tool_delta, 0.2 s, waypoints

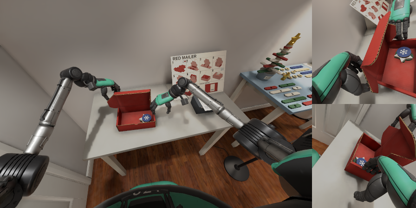R 32 527 405, -3 100 -5, -100 -3 -4, 65, tips 15 6 124, 21 86 125, 4 87 125, -13 87 121, -27 88 110. L -231 440 444, 9 100 -1, -63 5 -77, 38, tips 12 -20 125, 21 -73 125, 4 -72 125, -12 -74 122, -28 -75 109. Base. Head -8 46. Camera 607, 0 75 66, 100 -1 0

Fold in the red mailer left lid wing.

R500498519506501500505t500499500i498494500m499517501r500501500l500501500 L509492506502502475498t504498500i500500500m500500500r500500500l500500500 B500500500
